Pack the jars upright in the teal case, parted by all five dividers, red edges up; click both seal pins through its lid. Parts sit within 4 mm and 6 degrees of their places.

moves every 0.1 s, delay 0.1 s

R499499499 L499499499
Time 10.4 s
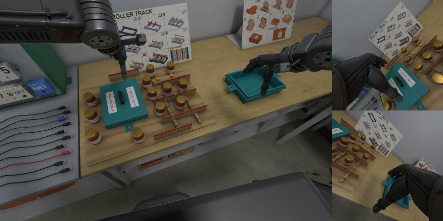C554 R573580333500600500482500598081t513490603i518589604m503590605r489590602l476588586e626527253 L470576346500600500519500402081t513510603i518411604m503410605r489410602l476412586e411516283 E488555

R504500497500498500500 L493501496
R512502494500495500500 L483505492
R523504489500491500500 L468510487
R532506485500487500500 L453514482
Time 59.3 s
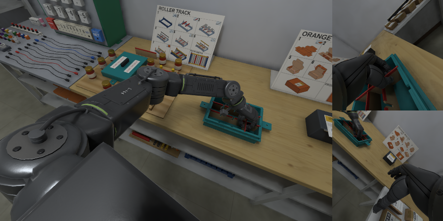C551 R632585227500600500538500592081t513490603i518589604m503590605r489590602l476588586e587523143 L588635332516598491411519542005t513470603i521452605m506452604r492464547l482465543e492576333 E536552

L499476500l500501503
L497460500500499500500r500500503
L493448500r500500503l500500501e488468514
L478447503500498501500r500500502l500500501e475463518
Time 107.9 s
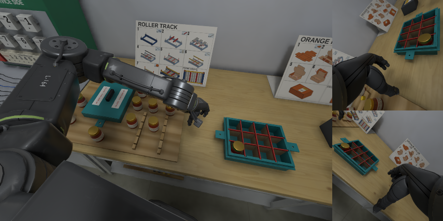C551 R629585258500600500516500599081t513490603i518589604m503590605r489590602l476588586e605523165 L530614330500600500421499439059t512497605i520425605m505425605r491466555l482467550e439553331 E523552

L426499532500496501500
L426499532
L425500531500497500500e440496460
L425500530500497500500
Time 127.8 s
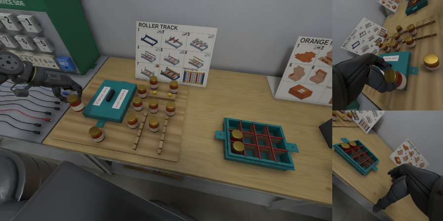C551 R629586258500600500516500599081t513490603i518589604m503590605r489590602l476588586e606523166 L416605349499600500416499445033t513485604i519439605m505439606r492466548l482466544e380556266 E523552

L580499504e506498532
L580499504t500478495r499499499l500499499
L580499503
L580499502
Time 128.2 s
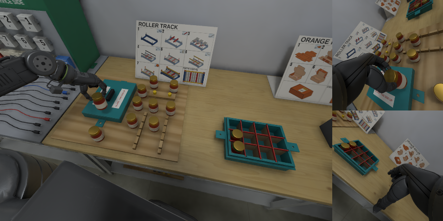C551 R629585258500600500516500599081t513490603i518589604m503590605r489590602l476588586e606523166 L440604350499600499416499445034t513485604i519440605m505439606r492465547l482465543e381554275 E523552

L580499501
L580499500
L580499499
L579500498
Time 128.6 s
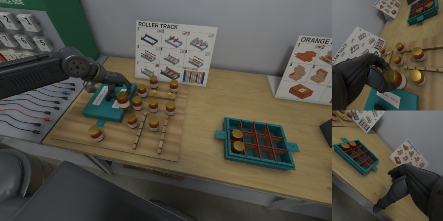C551 R629585258500600500516500599081t513490603i518589604m503590605r489590602l476588586e606523166 L464604351499600499416499445034t512485604i519440605m505439606r491464546l481465542e387552290 E523552

L579499497
L579499495e545495557
L579499494e551495554
L579499493e556495552
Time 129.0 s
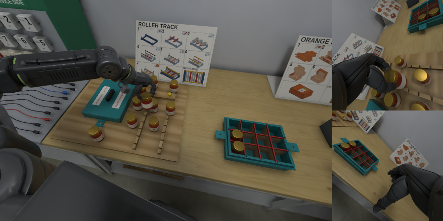C551 R629585258500600500516500599081t513490603i518589604m503590605r489590602l476588586e606523166 L488605350499600499416499445034t512485604i519440605m505439606r491464546l481465542e398551307 E523552

L579499492e560495548
L578499491
L578499489
L577498487
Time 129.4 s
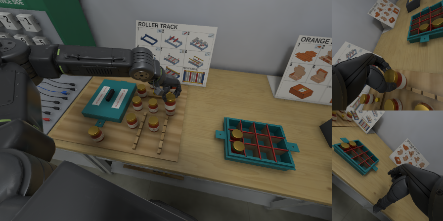C551 R629585258500600500516500599081t513490603i518589604m503590605r489590602l476588586e605523165 L511605347499600499416499445034t512485604i519440605m505439606r491464546l481465542e416549322 E523552

L577499485
L577499484e575502522
L577499483e577501516
L576499482e578500510
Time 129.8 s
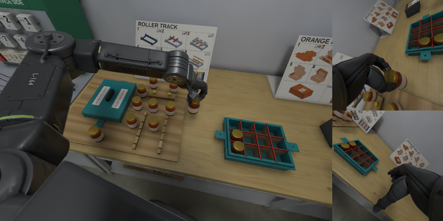C551 R629585258500600500516500599081t513490603i518589604m503590605r489590602l476588586e605523165 L535605343499600499416499445034t512485604i519440605m505439606r491464546l481465542e437550331 E523552

L576499481e578501504
L576499481e577502499
L574500482e576504492
L567505484e570508488
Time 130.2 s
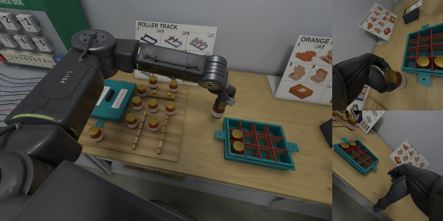C551 R629585257500600500516500599081t513490603i518589604m503590605r489590602l476588586e605523165 L558605337499600499416499445034t512485604i519440605m505439606r491464546l481465542e461550333 E523552

L556512486e558511487
Re501501501 L538518491
L522521495
L509514499
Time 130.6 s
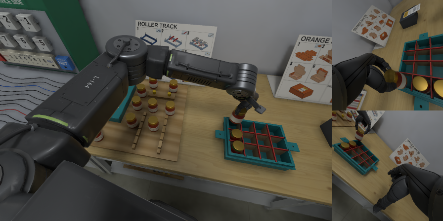C551 R629585258500600500516500599081t513490603i518589604m503590605r489590602l476588586e605523165 L575608332499600499416499445034t512485604i519440605m505439606r491464546l481465542e479552329 E523552

L502509499
hold
hold
hold
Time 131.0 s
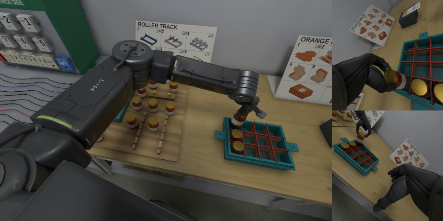C551 R629585258500600500516500599081t513490603i518589604m503590605r489590602l476588586e605523165 L577612332500600500416500445034t512485604i519440605m505439606r491464546l481465542e482555328 E523552

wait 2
L498499500t503478495i499510498m501511496
L497499500
hold
L497498500
hold
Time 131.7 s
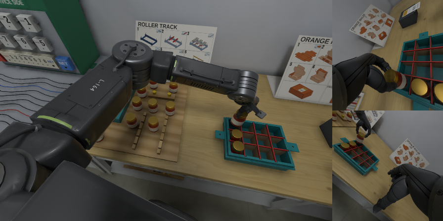C551 R629585258500600500516500599081t513490603i518589604m503590605r489590602l476588586e605523165 L576612332500600500416500445034t513486604i520440605m506439605r491464546l481465542e482555328 E523552

hold
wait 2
L500504499501500501500
L501509499
L501513499502500502500
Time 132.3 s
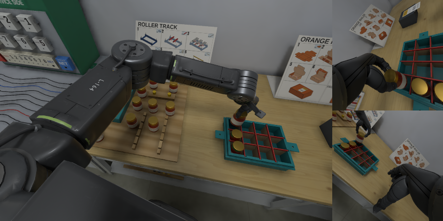C551 R629585258500600500516500599081t513490603i518589604m503590605r489590602l476588586e605523165 L576612333499600500416500445034t513486605i520440605m506439605r491464546l481465542e482555328 E523552

L500515499501500501500
L499517499
L499519499
L499522499
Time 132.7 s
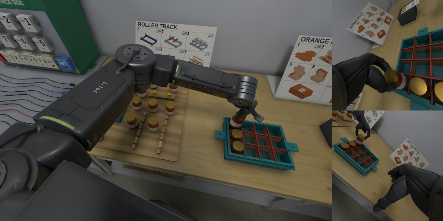C551 R629585258500600500516500599081t513490603i518589604m503590605r489590602l476588586e605523165 L577617332498600501416499445034t513486605i520440605m506439605r491464546l481465542e484557327 E523552

L499524499
L499523499
L499520500
L498516500
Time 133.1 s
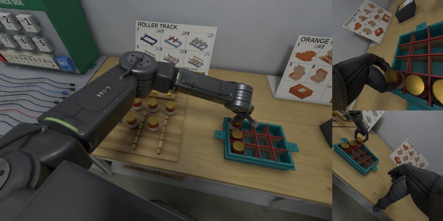C551 R629585258500600500516500599081t513490603i518589604m503590605r489590602l476588586e605523165 L577624332498600501416499445034t513486605i520440605m506439605r491464546l481465542e484561327 E523552

L498511499
L498507499
Lt501477495m499511496
hold
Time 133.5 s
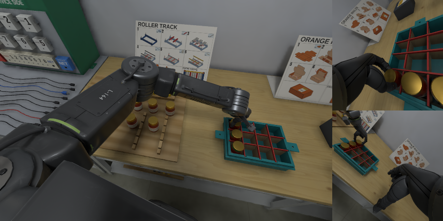C551 R629585258500600500516500599081t513490603i518589604m503590605r489590602l476588586e605523165 L577628332498600501416499445034t513486605i520440605m506439605r491464546l481465542e485564326 E523552

hold
L499499500500499500500t500483496i499507498m500508497
Lt500494499i500502499m500503499
Lt500501500i500499500m500499500
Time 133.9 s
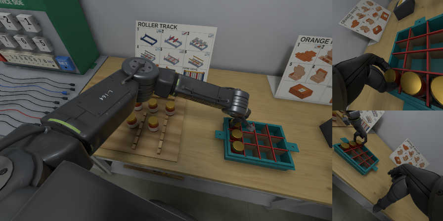C551 R629585258500600500516500599081t513490603i518589604m503590605r489590602l476588586e605523166 L577629332498600501417499445034t513486605i520440605m505439605r491464546l481465542e485565326 E523552

L499497499t500501500i500499500m500499500
L499488499t500502500i500498500m500498500
L497477500t500502500i500497500m500498500
L490465506500499500500t500505500i500494500m500494500r500501501l500501501e491479507
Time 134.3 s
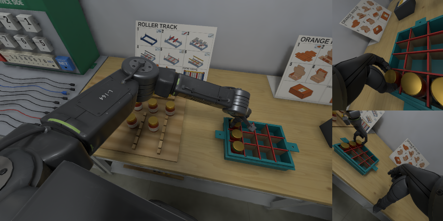C551 R629585258500600500516500599081t513490603i518589604m503590605r489590602l476588586e605523166 L577627332498600501417499445038t513488605i520438605m505437605r491464546l481465542e485564326 E523552

L481459513500498500500t500509500i500489500m500489500r500501503l501502502e481474510
L467465524500497499500i500490500m500489500r500501506l500501503e468478513
L454477534500496499500t500505500i500493500m500493500r500501505l501501505e455483514
L445489540500496500500
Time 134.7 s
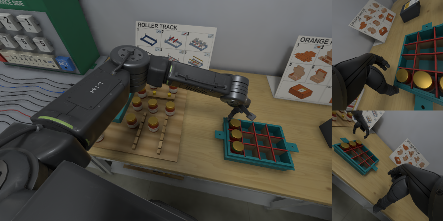C551 R629586258500600500516500599081t513490603i518589604m503590605r489590602l476588586e605523166 L571617337498600501418499443057t513496605i520427605m505426605r491466550l482466545e480558329 E523552

L441495544500496500500r500500502l500500503
L440498544500496500500t500499500r500500502
L439499545500495500500l500500501
L439499545500495500500r500500502e451495501
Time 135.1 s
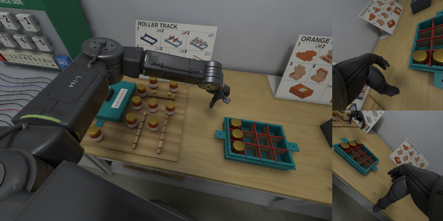C551 R629584258500600500516500599081t513490603i518589604m503590605r489590602l476588586e605523165 L554614350499600501420500439059t513497605i520426605m505425605r491466554l481466548e464555332 E523552

L439499545499495500500
L439499545500495500500l500500501
L439499545500495500500
L439500545500495500500
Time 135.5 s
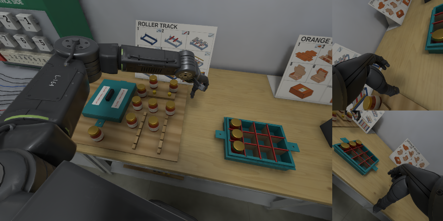C551 R629584258500600500516500599081t513490603i518589604m503590605r489590602l476588586e605523165 L537614365499600501424500435059t513496605i520425605m505425605r491466555l482467549e449554333 E523552

L439500545500495500500l501501500e466500493
L439500545500495499500e468499492
L439499545500495499500l501501500e473498493
L439499545500495499500
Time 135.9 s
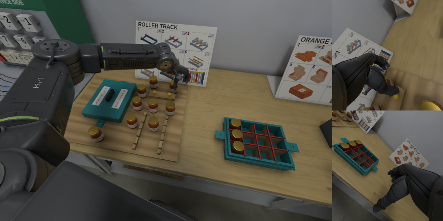C551 R629585258500600500516500599081t513490603i518589604m503590605r489590602l476588586e605523165 L519615379499600500427500432059t513496605i520425605m505425605r491466555l482467550e437555331 E523552

L440499545500495500500
L440499545500495500500
L441500544500496500500
L447506539500496500500
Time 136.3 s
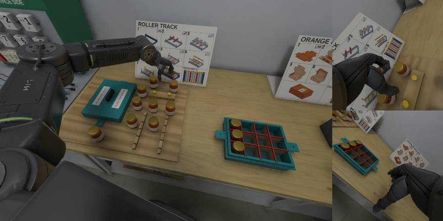C551 R629585258500600500516500599081t513490603i518589604m503590605r489590602l476588586e605523165 L501614393500600500431500428059t513496605i520425605m505425605r491466555l482468550e430555329 E523552

L456513532501497500500
L470518522
L482519512501498500500
L491515505
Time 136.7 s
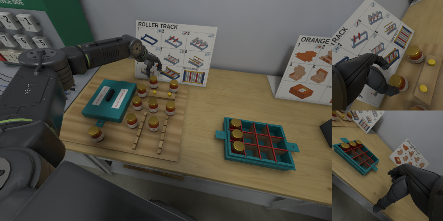C551 R629585257500600500516500599081t513490603i518589604m503590605r489590602l476588586e605523165 L489618403500600500433500426059t513496605i520425605m505425605r491466555l482468550e429558328 E523552

hold
hold
hold
hold
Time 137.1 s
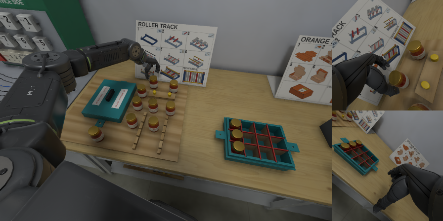C551 R629585257500600500516500599081t513490603i518589604m503590605r489590602l476588586e605523165 L487621404500600500434500425059t513496605i520425605m505425605r491466555l482468550e430560328 E523552

hold
hold
L501499499
L501499498
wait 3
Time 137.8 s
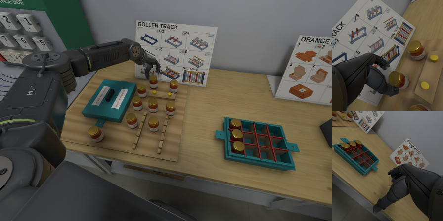C551 R629585257500600500516500599081t513490603i518589604m503590605r489590602l476588586e605523165 L488621404500600500434500425059t513496605i520425605m505425605r491466555l482468550e430560328 E523552

L500504499t500498500i500504500m500503500
L501508499t500496500i500506500m500505500
L501512498t500496500m500505500e505503502
L501514498t500496500i500505500m500505500
L500513499t500496500i500505500m500505500
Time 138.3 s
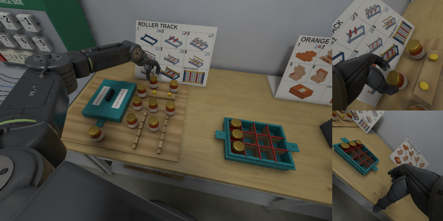C551 R629585257500600500516500599081t513490603i518589604m503590605r489590602l476588586e605523165 L488624404500600500434500425050t513493605i520431605m505430605r491466555l482468550e430561328 E523552

L499511499t500496500i500505500m500505500
Lt500496500i500505500m500505500
Lt500496500i500505500m500505500
Lt500496500i500505500m500505500
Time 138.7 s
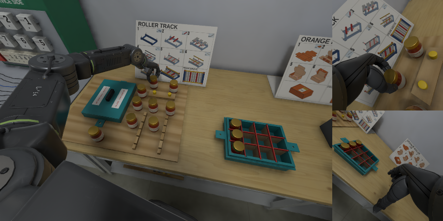C551 R629585257500600500516500599081t513490603i518589604m503590605r489590602l476588586e605523165 L488627403500600500434500425040t513489605i520436605m505435605r491466555l482468550e431562328 E523552

Lt500496500i500505500m500505500
Li500501500m500502500
Lt500488498i499504499m500504498r500500499l500499499
Lt501480496i499507498m500508497r500500497l500500498
L500498500t502478495i499509498m500509497l501500498
L500488500t502478495i499511498m500511497l501500498
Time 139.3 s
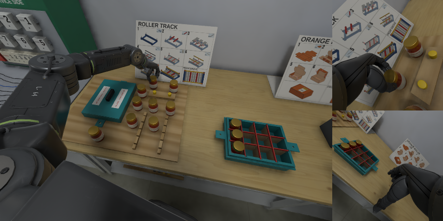C551 R629585258500600500516500599081t513490603i518589604m503590605r489590602l476588586e605523165 L488627403500600500434500425034t513486605i520440605m505438605r491466554l482467549e431562328 E523552

L500474499m500512497r500500498l501500498
L500456498r500500498l500500498
L502442495500501500500r500500498l500500498
L513442485e489472497
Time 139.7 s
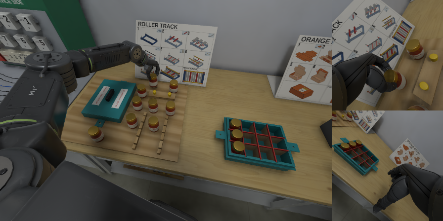C551 R629585257500600500516500599081t513490603i518589604m503590605r489590602l476588586e605523165 L488622403500600500434500425033t513486605i520441605m505439606r492466552l483467546e430560328 E523552

L526450472500502500500r500500498l500499498e491474498
L539467459500503500500e495479499
L548482450500504500500e499486500
L552492445499504500500r500499498l500499499e505490502
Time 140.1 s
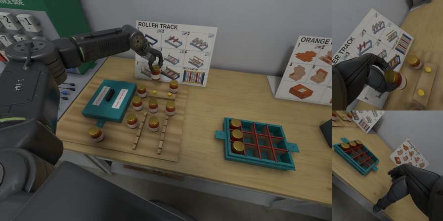C551 R629585257500600500516500599081t513490603i518589604m503590605r489590602l476588586e605523165 L494606397500600501432500426033t513486605i520441605m505439606r492466549l482466544e427552327 E523552

L554497443499505500500
L555498442499505500500
L555499442500505499500
L555499442500504499500
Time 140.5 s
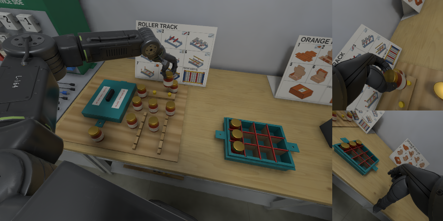C551 R629585258500600500516500599081t513490603i518589604m503590605r489590602l476588586e605523165 L510605381499600500429500430033t513486605i520441605m505439606r492465548l482465543e428549328 E523552

L555499442500504499500e529497509
L555499442500504500500
L555499443499505500500
L555499443499505500500
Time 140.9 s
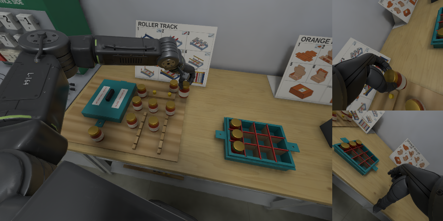C551 R629585257500600500516500599081t513490603i518589604m503590605r489590602l476588586e605523165 L527604363500600501426500433033t513486605i520441605m505439606r492465548l482465543e436549331 E523552

L555499443499505499500
L554499442500505499500e552499505
L554498442500504499500
L554499442500504500500
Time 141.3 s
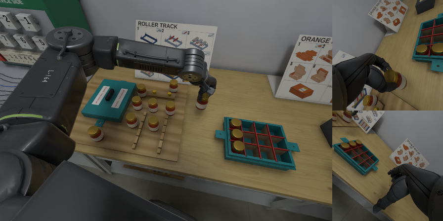C551 R629584257500600500516500599081t513490603i518589604m503590605r489590602l476588586e605523165 L543604346500600500423500436033t513486605i520441605m505439606r492465548l482465543e450549333 E523552

L554499443500504500500
L554499443500505500500
L554499443500505499500e563502488
L554499442500505499500e563502484
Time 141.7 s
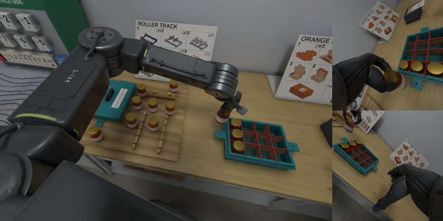C551 R629584258500600500516500599081t513490603i518589604m503590605r489590602l476588586e605523165 L560604329499600500420500440033t513486605i520441605m505439606r492465548l482465543e468549332 E523552

L553500443500504499500e563503480
L548505448500504499500e556506478
L541511456
L528517469e533518483
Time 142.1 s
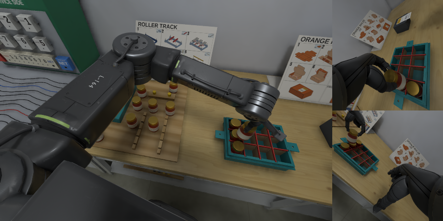C551 R629585258500600500516500599081t513490603i518589604m503590605r489590602l476588586e605523166 L576605311499600500417500444033t513486605i520441605m505439606r492465548l482465543e487550327 E523552

L516519482e520526488
L506515492500501500500e508522494
hold
L499503498
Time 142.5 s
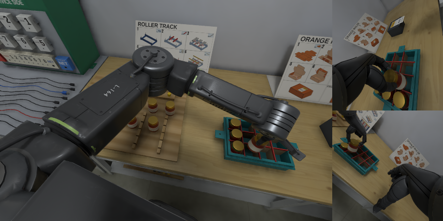C551 R629585258500600500516500599081t513490603i518589604m503590605r489590602l476588586e605523166 L583610304500600500417500445033t513486605i520441605m505439606r492465548l482465543e494556322 E523552

hold
L499499499500500499500
hold
hold
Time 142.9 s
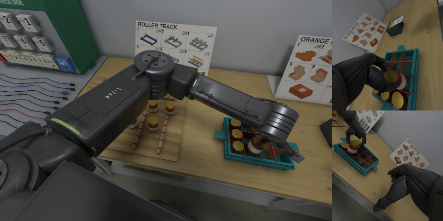C551 R629585258500600500516500599081t513490603i518589604m503590605r489590602l476588586e605523166 L584612303499600500416500445033t513486605i520441605m505439606r492465548l482465543e495558322 E523552

hold
hold
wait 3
L497499500
hold
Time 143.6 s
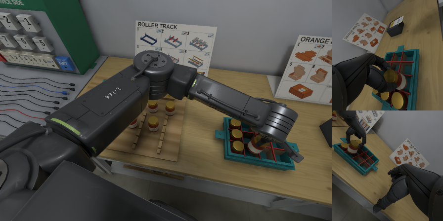C551 R629585258500600500516500599081t513490603i518589604m503590605r489590602l476588586e605523166 L584612303500600500416500445033t513486605i520441605m505439606r492465548l482465543e495558322 E523552

hold
hold
hold
L501500499501500500500
L502502499e505510496
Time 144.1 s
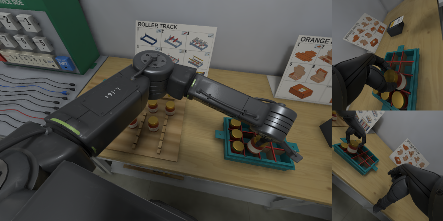C551 R629585258500600500516500599081t513490603i518589604m503590605r489590602l476588586e605523166 L583612304500600500416500445033t513486605i520441605m505439606r492465548l482465543e494558322 E523552

L502506498501500501500e503514496
L501509499e502518496
L500512499
L499514499
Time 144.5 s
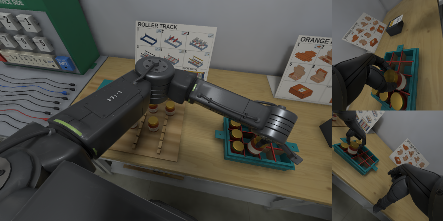C551 R629585258500600500516500599081t513490603i518589604m503590605r489590602l476588586e605523166 L584614303499600501416500445033t513486605i520441605m505439606r492465548l482465543e495561321 E523552

L499517499e500519496
L499519500e498524495
L498522500
L498524500
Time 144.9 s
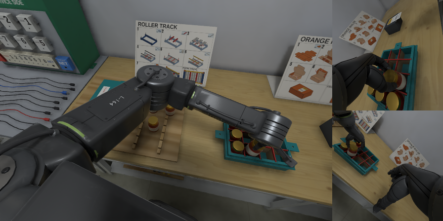C551 R629585258500600500516500599081t513490603i518589604m503590605r489590602l476588586e605523166 L584619303499600501416500445033t513486605i520441605m505439606r492465548l482465543e495566320 E523552

L498523500
L499521499e499519494
L499516500e498519494
L499512499e498519494
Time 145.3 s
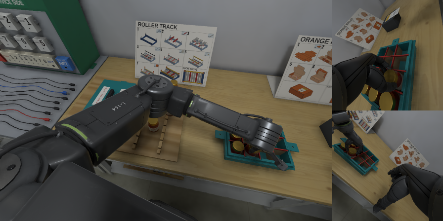C551 R629585258500600500516500599081t513490603i518589604m503590605r489590602l476588586e605523166 L584626303499600501416500445033t513486605i520441605m505439606r492465548l482465543e494573319 E523552

hold
hold
hold
hold
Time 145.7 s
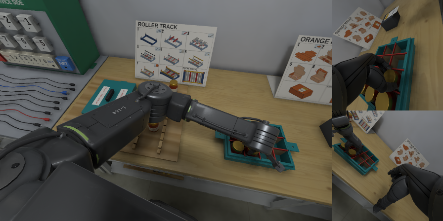C551 R629585258500600500516500599081t513490603i518589604m503590605r489590602l476588586e605523166 L584629303499600501416500445033t513486605i520441605m505439606r492465548l482465543e494577318 E523552

Lt501483497i499508498m500508497r500499500
L499500500500501500500t500494499i500503499m500503499
Lt500501500i500499500m500499500r500501500
L499498500t500501500i500498500r500501500
L498488500t500501500i500498500m500498500
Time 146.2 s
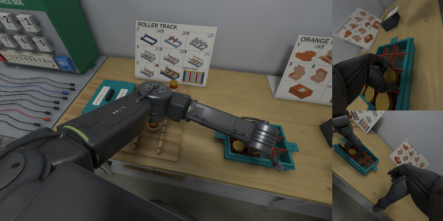C551 R629585258500600500516500599081t513490603i518589604m503590605r489590602l476588586e605523166 L584629304499600501416500446036t513488605i520440605m505438605r492465548l482465543e494577318 E523552

L497476500t500502500i500497500m500497500
L488462504t500505500i500493500m500493500r500500501l500500501e492474514
L476455509t500509500i500488500m500489500l500501503e483458522
L459462518t500506500r500500504e466453529
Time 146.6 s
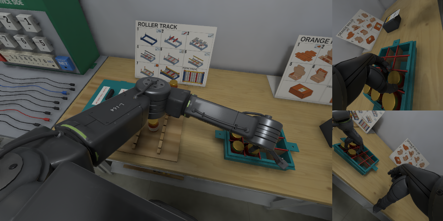C551 R629585258500600500516500599081t513490603i518589604m503590605r489590602l476588586e605523166 L583622304499600501416500446044t513491605i520435605m505433606r492466548l482465544e493574319 E523552

L443474525l501502503e449462530
L433485530500500500500l501502503e436476527
L428491532r500500502e429485522
L426493532e425489516
